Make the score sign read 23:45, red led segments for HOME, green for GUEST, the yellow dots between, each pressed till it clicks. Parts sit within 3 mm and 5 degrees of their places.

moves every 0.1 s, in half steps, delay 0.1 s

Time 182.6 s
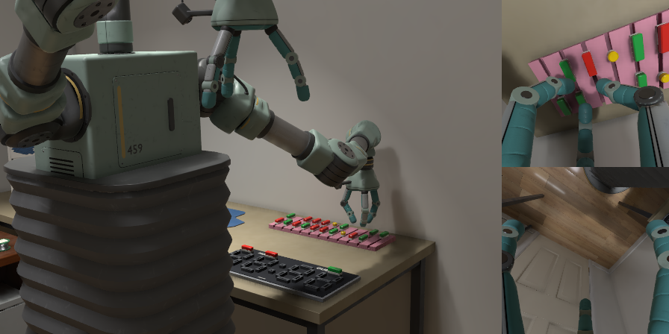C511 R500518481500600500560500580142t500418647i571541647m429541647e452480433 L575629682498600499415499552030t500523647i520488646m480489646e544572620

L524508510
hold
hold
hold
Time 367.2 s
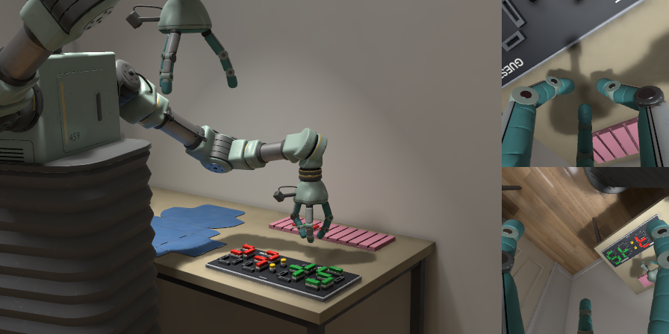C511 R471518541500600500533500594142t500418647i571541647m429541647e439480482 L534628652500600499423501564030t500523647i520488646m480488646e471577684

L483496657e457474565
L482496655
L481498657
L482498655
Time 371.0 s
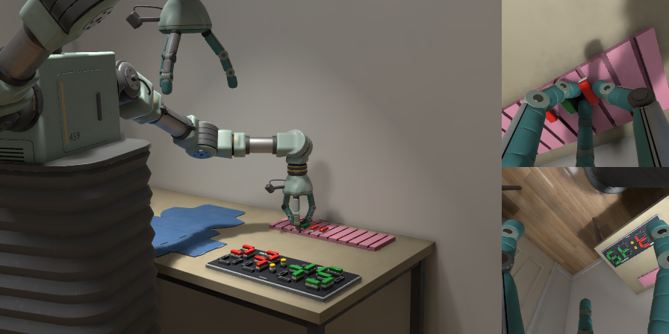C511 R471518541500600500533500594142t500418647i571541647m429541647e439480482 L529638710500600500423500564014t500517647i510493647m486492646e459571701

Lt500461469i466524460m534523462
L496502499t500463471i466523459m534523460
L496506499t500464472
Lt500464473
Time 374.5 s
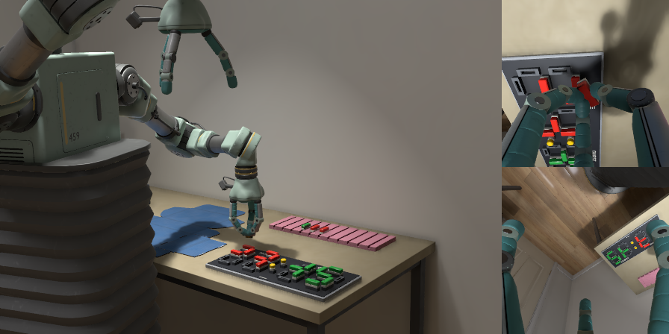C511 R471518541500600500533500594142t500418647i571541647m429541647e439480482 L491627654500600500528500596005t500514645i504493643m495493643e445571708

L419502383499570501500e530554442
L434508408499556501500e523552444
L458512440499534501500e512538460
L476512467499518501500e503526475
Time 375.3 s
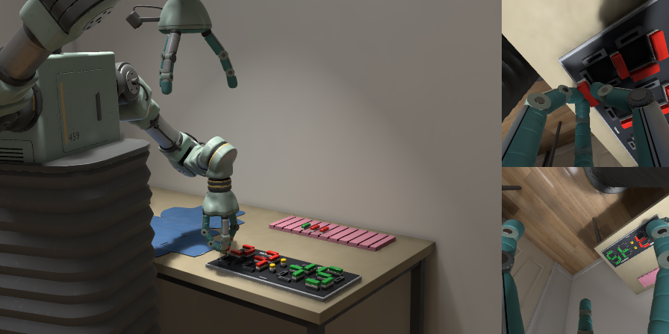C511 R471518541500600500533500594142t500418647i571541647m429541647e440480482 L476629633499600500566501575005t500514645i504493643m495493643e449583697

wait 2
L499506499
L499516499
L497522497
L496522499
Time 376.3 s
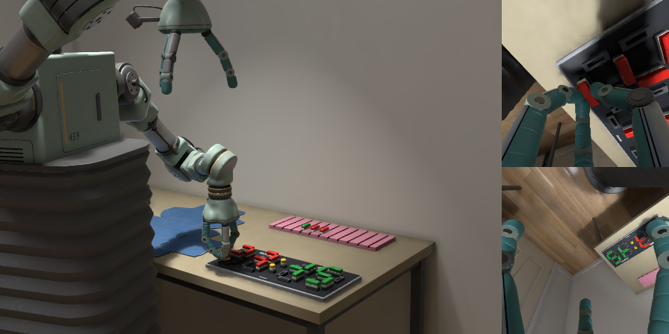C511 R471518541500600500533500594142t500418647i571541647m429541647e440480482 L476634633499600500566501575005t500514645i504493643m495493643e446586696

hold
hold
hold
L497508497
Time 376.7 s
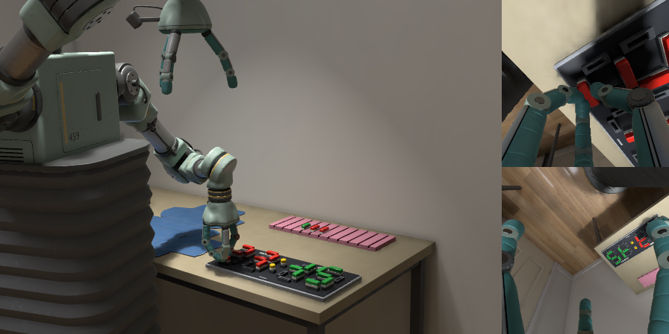C511 R471518541500600500533500594142t500418647i571541647m429541647e440480482 L476636633500600500566500575005t500514645i504493643m495493643e445587695

L497520497e483520489
L496528499e476526484
L496536499i466524460m534524461
L496536499
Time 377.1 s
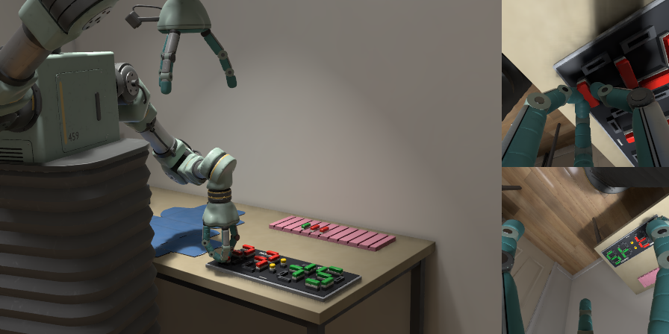C511 R471518541500600500533500594142t500418647i571541647m429541647e440480482 L476636633501600500566500575005t500514645i504493643m495493642e444588695

L496530499
L496516499m533524463
L496502499
L496494499
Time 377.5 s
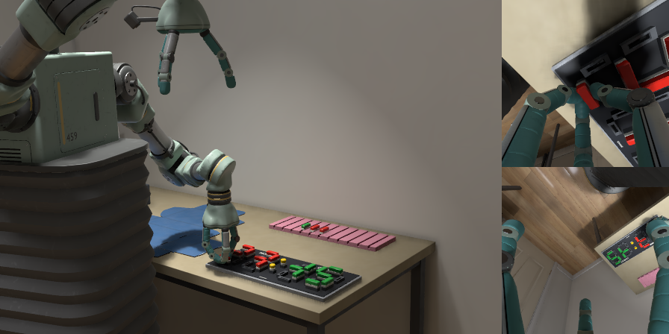C511 R471518541500600500533500594142t500418647i571541647m429541647e440481482 L476637633501600500566499575004t500514644i504493643m495493642e443589694

L496490499m533524462
L496490499
hold
Lm534524461
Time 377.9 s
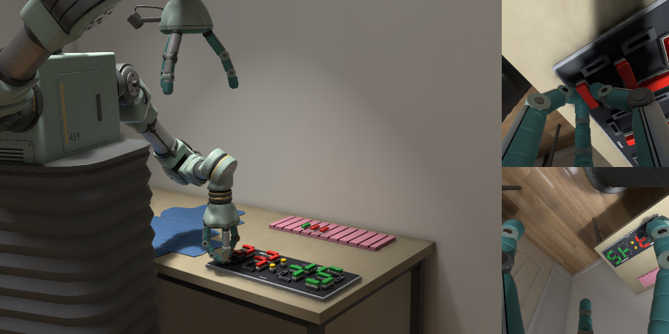C511 R472518541500600500533500594142t500418647i571541647m429541647e439481482 L476637633500600500566500575005t500514644i504492643m495493643e445588695

hold
hold
hold
L499492499t500466475i467523462m533523463
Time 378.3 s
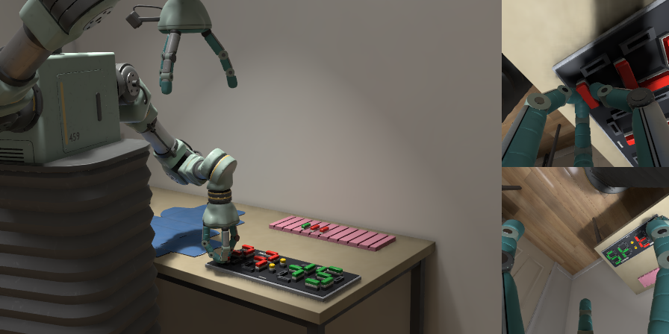C511 R471518541500600500533500594142t500418647i571541647m429541647e439480482 L476637633500600500566500575005t500513644i504492643m495492643e445588695

L499494499t500482490i481514485m519513485
Lt500501500i500501500m500501500
Lt500502500i501500500m499500500
L500492500t500502500i502499500m498499500
L500476500t500502499i502499499m498499499
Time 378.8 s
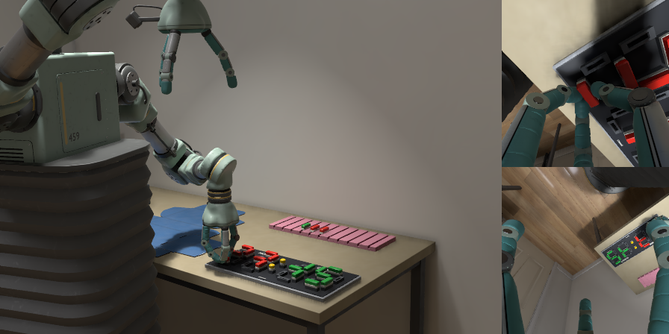C511 R471518541500600500533500594142t500418647i571541647m429541647e439480482 L476636633500600500566500575009t500516645i506491644m493491644e445588695

L500460503t500506500i508497500m493497501
L507452513500492500500t500507501i512497501m489498502e528466517
L520456528500482500500t500504501i512498502m489498502e520462526
L545468557500462500500t500501501i507499502m493499502e504458535
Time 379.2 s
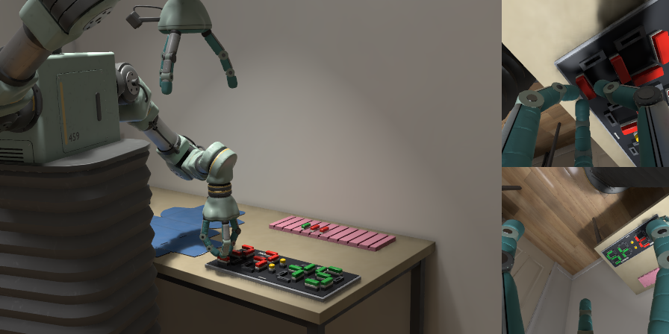C511 R471518541500600500533500594142t500418647i571541647m429541647e439480482 L477631634500600500565500576021t500522645i513489644m487489644e448584697

L566480584500446500500i503500501e493454544
L584490605500432500500t500500501e486454545
L593494617500426500500e486458540
L595496619500424500500m499500500e493464530
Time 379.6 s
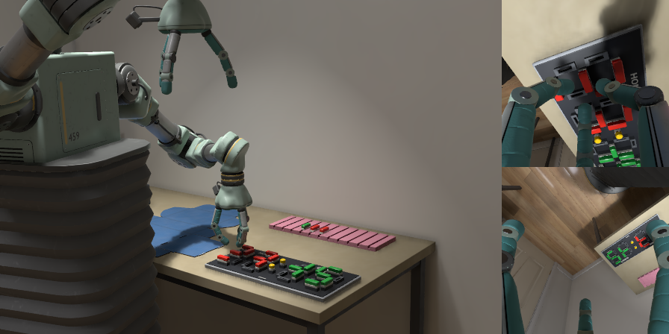C511 R471518541500600500533500594142t500418647i571541647m429541647e440480482 L486628645500600500544500590030t500523646i520488646m480488646e448577703

L597496621500422500500e500472520
L595496619501422499500e508480511
L597496621501422499500e517484503
L597496621501424499500e528490495
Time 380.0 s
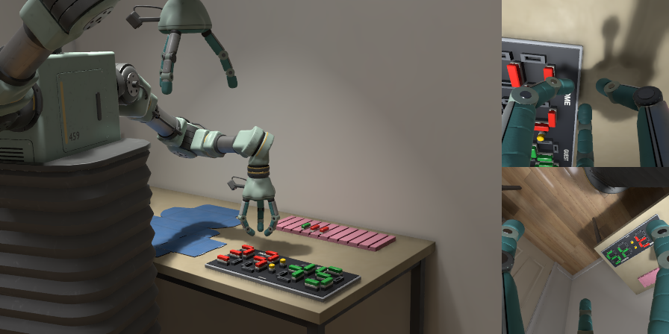C511 R471518541500600500533500594142t500418647i571541647m429541647e439480482 L502628665499600499501501600030t500523647i520488646m480488646e447571708

L597496621500424497500e537492486
L597496621501422499500e548496478
L594498618501424499500e558498468
L590504611501428499500e567502457
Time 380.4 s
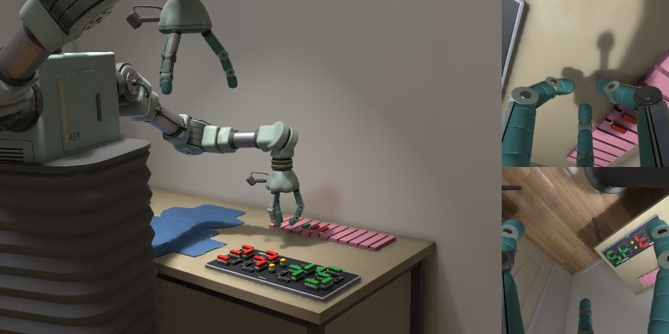C511 R471518541500600500533500594142t500418647i571541647m429541647e439480482 L519628685500600499459501591030t500523647i520488646m480488646e452569707

L577512598501436499500
L556516571501452499500
L534516543501470499500
L514510520
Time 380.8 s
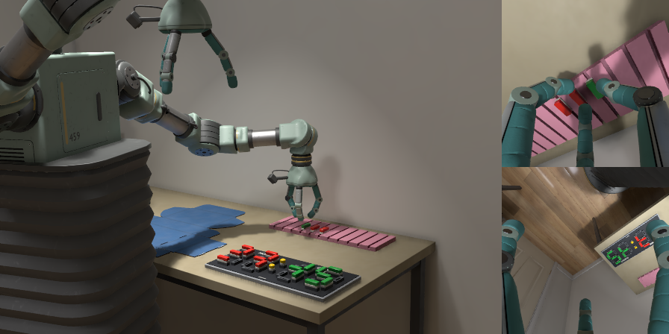C511 R471518541500600500533500594142t500418647i571541647m429541647e439480482 L533629702500600499427501569030t500523647i520488646m480488646e462569700

hold
L497498500503498500500
L497496497
hold
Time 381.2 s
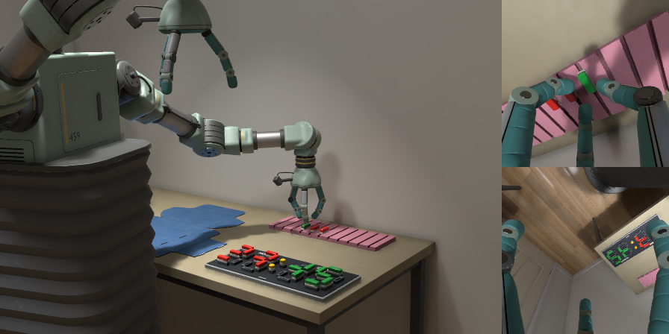C511 R471518541500600500533500594142t500418647i571541647m429541647e439480482 L535631705500600499424500564030t500523647i520488646m480488646e464569698

hold
L500514497
L501528496
L500536494
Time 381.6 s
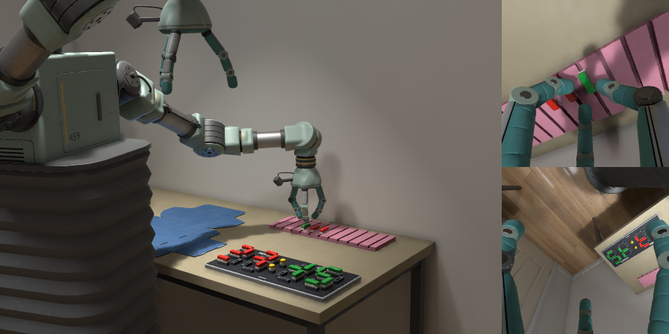C511 R471518541500600500533500594142t500418647i571541647m429541647e439480482 L535631705500600500423500564030t500523647i520488646m480488646e465569698

L499528496
L497516497
hold
hold
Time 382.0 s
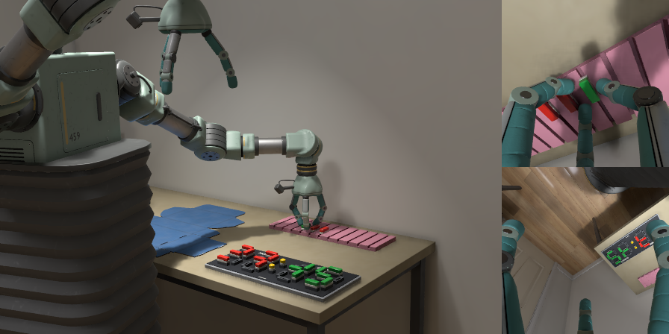C511 R471518541500600500533500594142t500418647i571541647m429541647e439480482 L536637704500600500423500564030t500523647i520488646m480488646e466571695

hold
Lt500495499i498502500m503502500
Lt500494499i497502500m504502500
Lt500495500m504502500
Lt500496500i497502500m504503500
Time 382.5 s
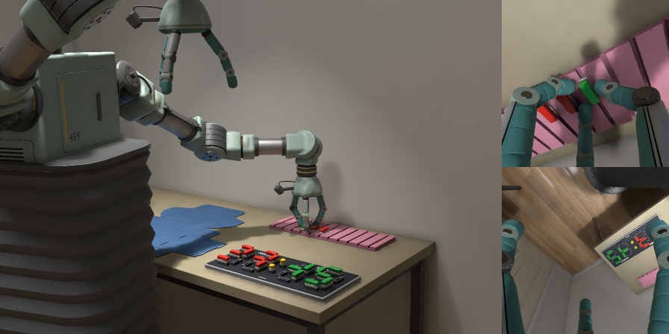C511 R471518541500600500533500594142t500418647i571541647m429541647e439480482 L536637704500600500423500564025t500519646i518489646m481489646e466572695

Lt500496500i497502500m504503500
Lt500501500i497502500m504503500
Lt500501500i496502500m500501500
Li496503500m499500500
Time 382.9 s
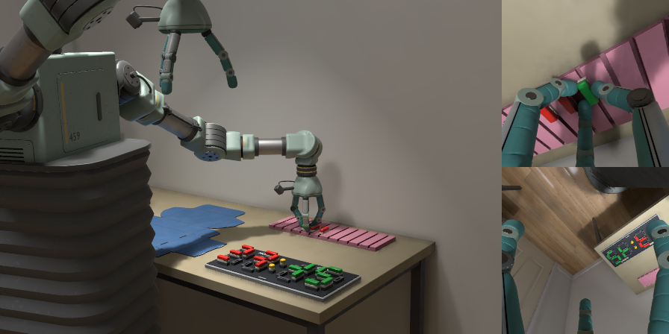C511 R471518541500600500533500594142t500418647i571541647m429541647e439480482 L536637704500600500423500564019t500517647i516491646m485491647e466572695

Li496503500
Li496503500
Lt500492496i491505495m510506495
Lt500476487i474515480m528516480
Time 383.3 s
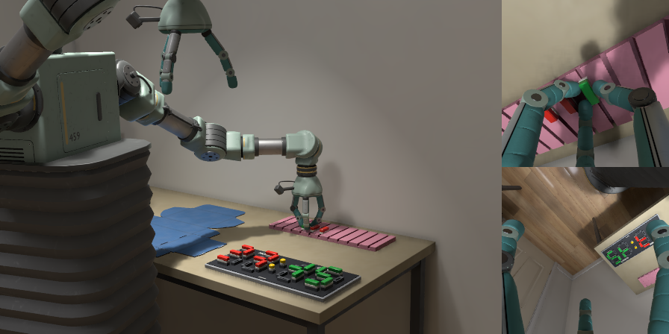C511 R471518541500600500533500594142t500418647i571541647m429541647e439480482 L536637704500600500423500564018t500518647i512493647m484491647e466572695

Lt500465475i463522461m539523462
Lt500462471i467524461m534523463
Lt500464472i467523460m534523461
L497502500m534523462
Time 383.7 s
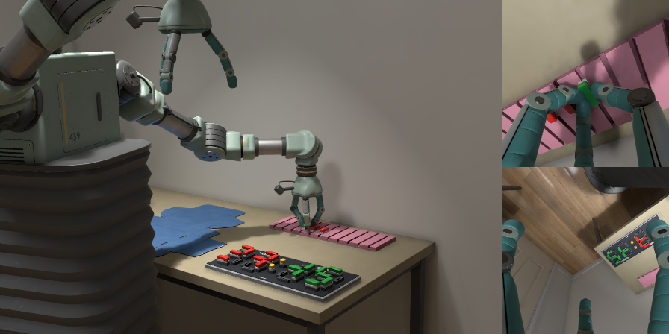C511 R471518541500600500533500594142t500418647i571541647m429541647e439480482 L536637704500600500423500564005t500515645i504493643m494493643e466572695

L497508500t500465474
L496506499
L496498499
L496488499
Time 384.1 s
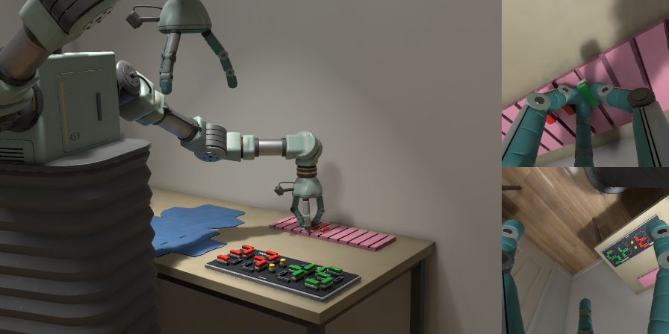C511 R471518541500600500533500594142t500418647i571541647m429541647e439480482 L536638704500600500423500564005t500514645i504493643m494493642e466572695

L496474499
L496458499
L496448499
L496460499
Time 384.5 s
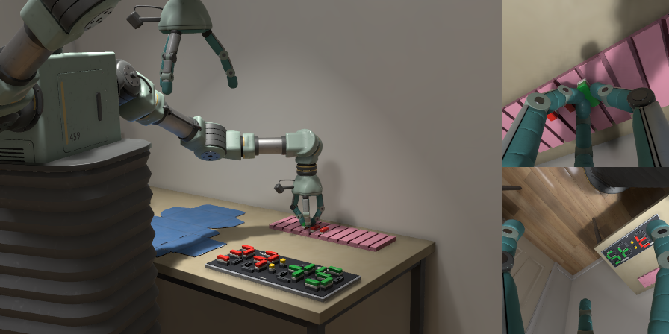C511 R471518541500600500533500594142t500418647i571541647m429541647e439480482 L536636704500600500423500564005t500514645i504493643m494493643e465571696

hold
L499490499
hold
hold
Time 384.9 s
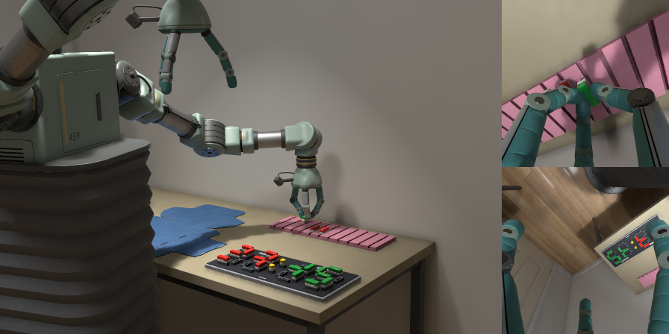C511 R471518541500600500533500594142t500418647i571541647m429541647e439480482 L535631704500600500423500564005t500514645i504493643m494493643e465569698

hold
L493484487500512500500
L492472474499526499500
L488468453499550499500
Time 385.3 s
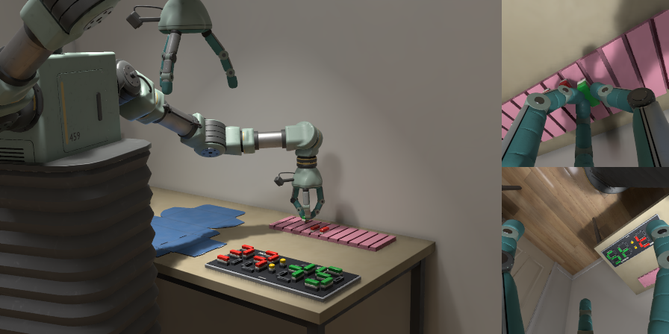C511 R471518541500600500533500594142t500418647i571541647m429541647e439480482 L536631704500600500424500565005t500514645i504493643m494493643e465569698

L485472433499572499500
L481482418500590500500e496516493
L481490409500598500500e497522486
L481494407500602500500e502526479
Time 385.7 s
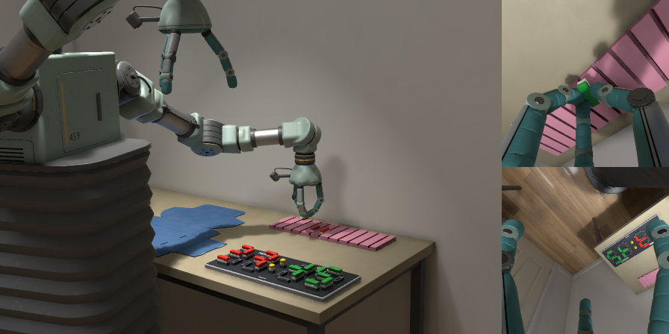C511 R471518541500600500533500594142t500418647i571541647m429541647e439480482 L534627695500600500450500587005t500514645i504493643m494493643e463569699

L481498407500604500500
L479496405500604500500
L479496405500604500500
L479496405500604500500
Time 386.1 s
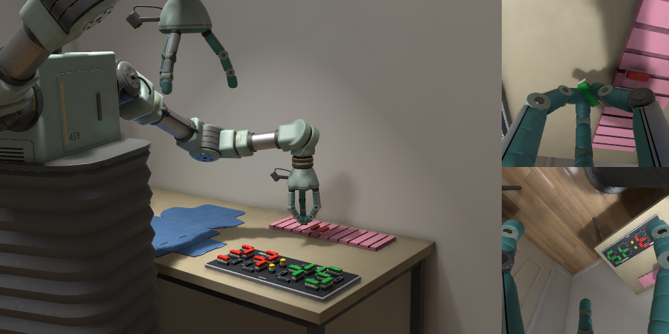C511 R471518541500600500533500594142t500418647i571541647m429541647e439480482 L531627680500600500507500600005t500514645i504493643m494493643e462573697

L481496407500604500500e516528465
L481498407500604500500e516530459
L482498405499602501500e517530455
L482496405500602500500e520526455
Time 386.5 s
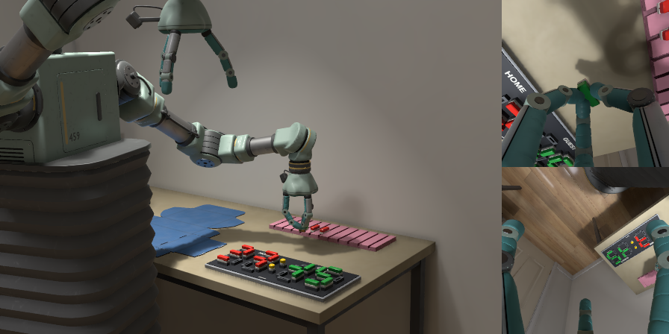C511 R471518541500600500533500594142t500418647i571541647m429541647e439481482 L528627664500600500561500579005t500514645i504493643m494493643e464577692

L481496407500602500500e522524453
L479496405500604500500e522526451
L481496407500604500500e522524448
L479496405500604500500e522524442
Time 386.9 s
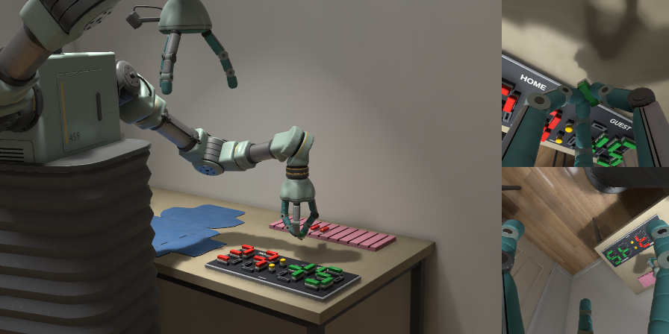C511 R471518541500600500533500594142t500418647i571541647m429541647e439480482 L525627649500600500595500532005t500514645i504493643m494493643e467580686

L479496405500604500500e522524439
L479496405500602500500e523518444
L482498408500600500500e527508451
L484504421500588500500
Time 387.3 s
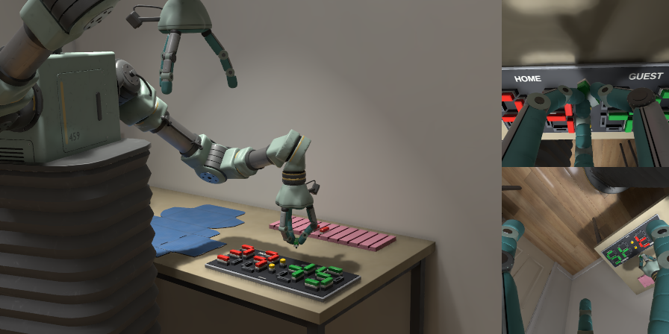C511 R471518541500600500533500594142t500418647i571541647m429541647e439480482 L522627634500600500597500474005t500514645i504493643m494493643e470584677

L486508438499570501500
L489512460499544501500
L494510480499524499500
L496508493
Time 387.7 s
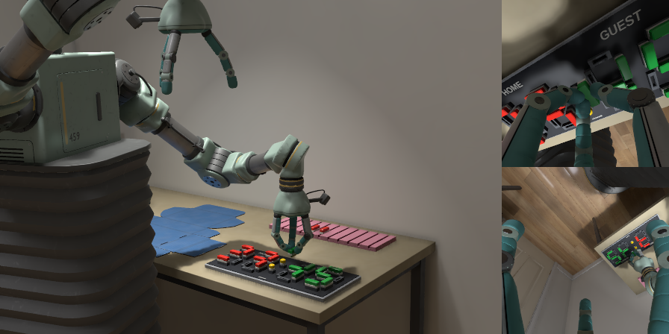C511 R471518541500600500533500594142t500418647i571541647m429541647e439480482 L520628622499600500576501435005t500514645i504493643m494493643e473586671

hold
hold
hold
L499506499500498500500
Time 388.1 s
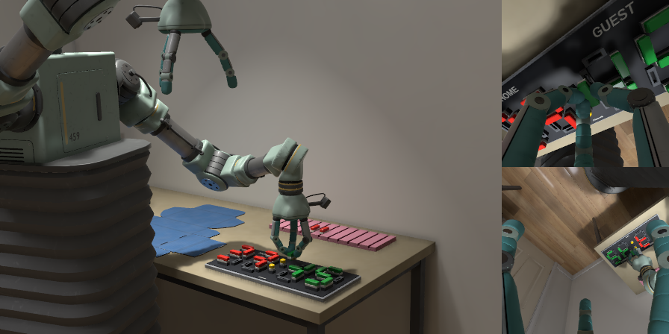C511 R471518541500600500533500594142t500418647i571541647m429541647e439480482 L520629622500600500573500432005t500514645i504493643m494493643e472587670

L497514497
L497520497
L496520499
L497518500
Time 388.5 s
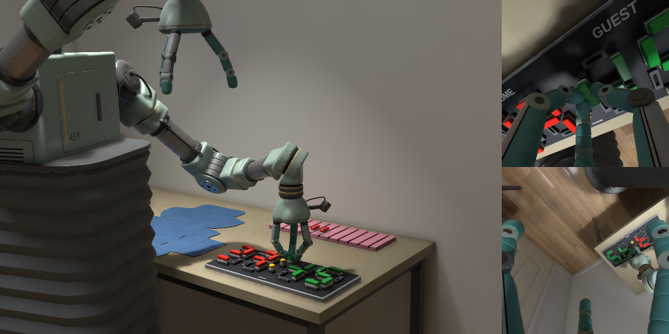C511 R471518541500600500533500594142t500418647i571541647m429541647e439480482 L520632621500600500574500433005t500514645i504493643m494493643e471588669

L497514500
L499512499
L499510499
hold
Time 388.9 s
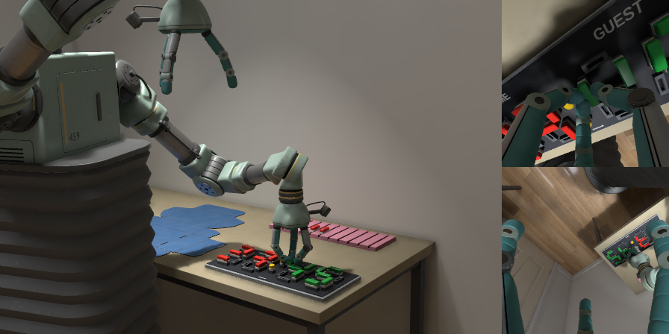C511 R471518541500600500533500594142t500418647i571541647m429541647e439480482 L520635621500600500574500433005t500514645i504493643m494493643e469590668

hold
hold
L497508500e494510486
L497518500
L497528500
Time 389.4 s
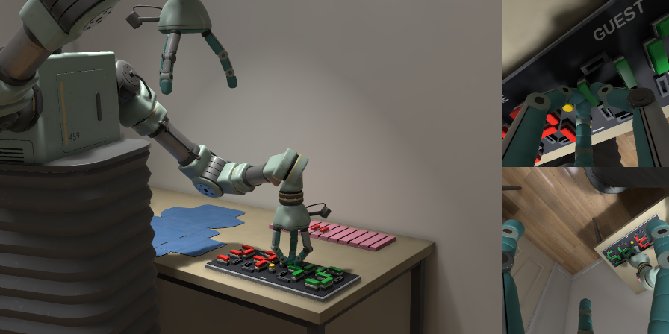C511 R471518541500600500533500594142t500418647i571541647m429541647e439480482 L520636621500600500574500433005t500514645i504493643m494493642e469591667

L497536500i467524461
L497536500
L496532499
L496518501
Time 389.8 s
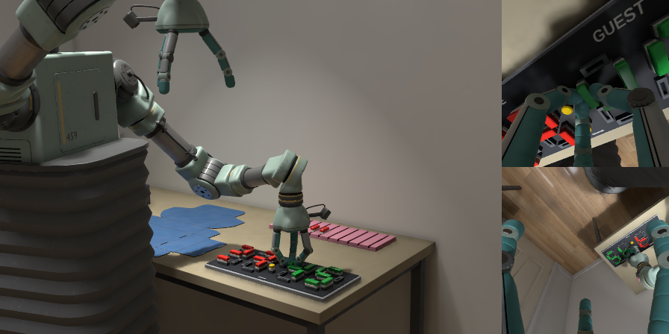C511 R470518541500600500533500594142t500418647i571541647m429541647e440480482 L521637621501600500574499433005t500513644i504492642m494492642e468592666

L496504501
L496498501
L494492500
hold
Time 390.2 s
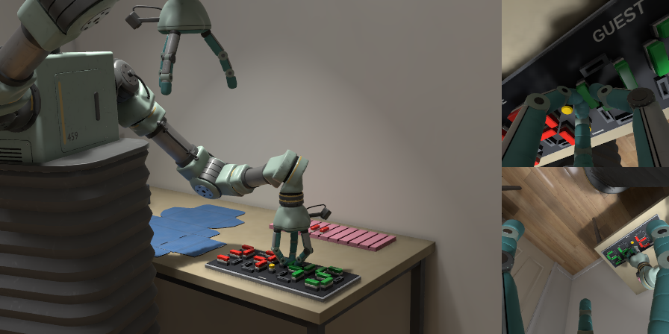C511 R471518541500600500533500594142t500418647i571541647m429541647e440481482 L521636621500600500574500433005t500513644i504491643m494492642e468591666

hold
Li467525460
hold
hold
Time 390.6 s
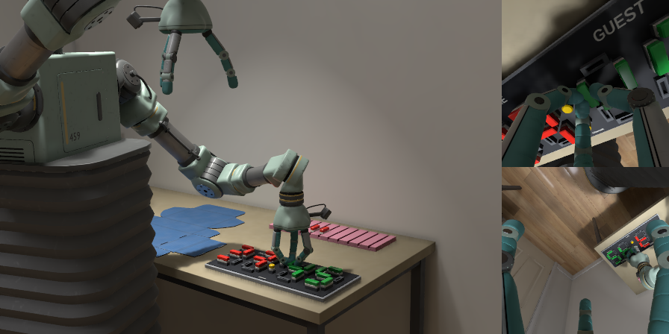C511 R471518541500600500533500594142t500418647i571541647m429541647e440480482 L521636621500600500574500433005t500514644i504492643m495492642e468591667

hold
Lt500481489i480515483m520514484
Lt500501500i499500500m501500500
Lt500501500i501499500m499499500
L497494500t500502500i502499500m498499500
L497478500t500502499i502499499m498499499
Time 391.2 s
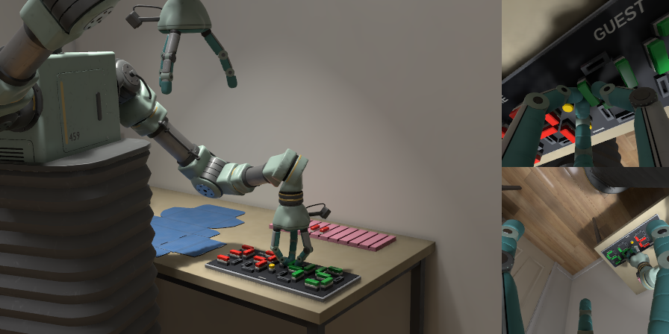C511 R471518541500600500533500594142t500418647i571541647m429541647e439480482 L520636621500600500574500433010t500517645i506491644m492491643e468591667

L499462501500498500500t500505500i508497501m494498501e518482504
L500450508500488500500t500507501i510497502m492497502e524474513
L503454520500476500500t500505502i511498503m491498503
L508468540500452500500t500502501m493499502
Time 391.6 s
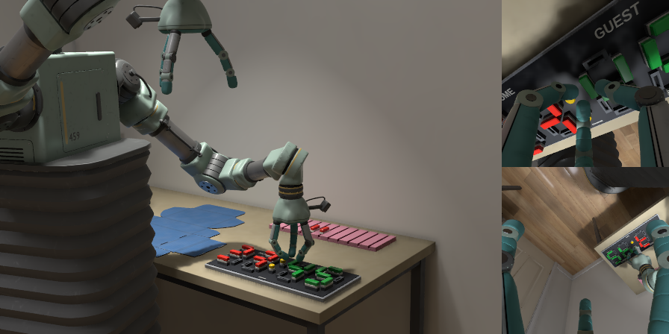C511 R471518541500600500533500594142t500418647i571541647m429541647e439480482 L520631622500600500576500435022t500523645i513488645m486489644e470589669

L515480558500430500500t500500501i505500502
L519490574500414500500i503500501m497499501e495478541
L521494581500404500500i502500500e491482540
L521496584500402500500e490482538
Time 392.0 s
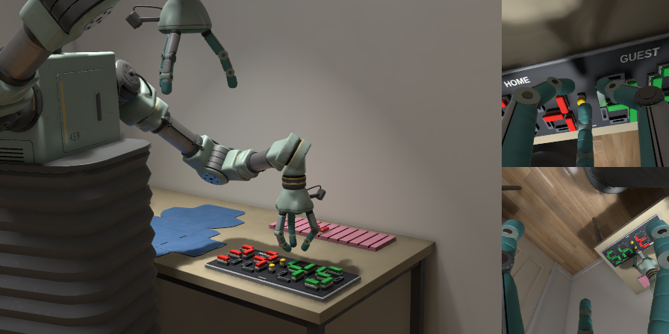C511 R471518541500600500533500594142t500418647i571541647m429541647e439480482 L523628631500600500595500468030t500524647i520488647m481488646e471584675

L521496584500400500500e490480538
L521498584500400500500e491480537
L521496584500400500500e491480534
L521496584500400500500e494480531
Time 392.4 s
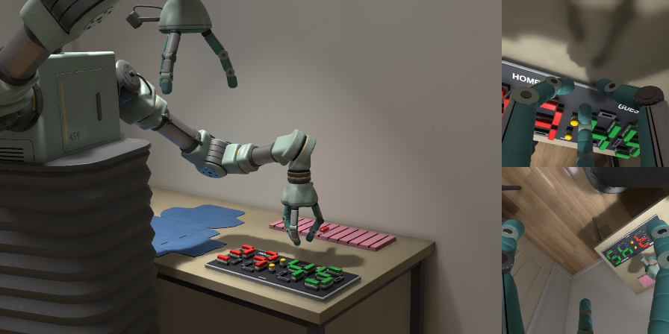C511 R471518541500600500533500594142t500418647i571541647m429541647e440480482 L527628645500600500597501524031t500524647i520488646m480488646e469581683

L521496584500400500500e494480528
L519496585500400500500e494482525
L519498585500400500500
L521496584501400499500
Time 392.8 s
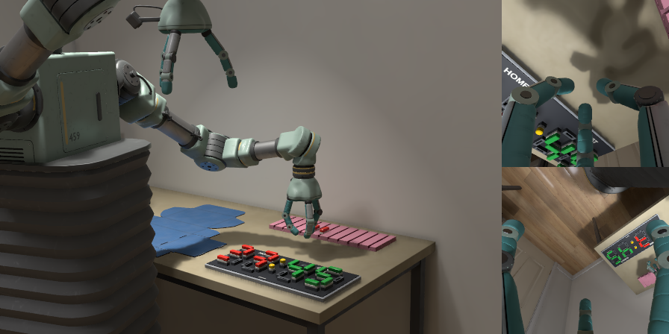C511 R471518541500600500533500594142t500418647i571541647m429541647e439480482 L531628659500600499569501573031t500524647i520488646m480488646e467577688

L519496582501400499500
L521496584501400499500
L519496582500402500500
L521496584500402500500e511486503
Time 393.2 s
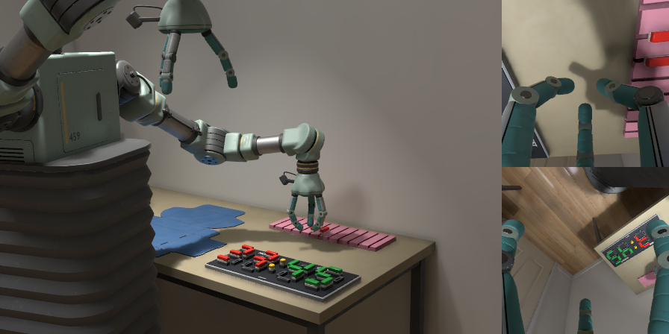C511 R471518541500600500533500594142t500418647i571541647m429541647e439480482 L535628673500600499519500598031t500524647i520488646m480488646e467574692

L521496584500400500500
L521496584500400500500
L519498582500402500500
L519502576501408499500
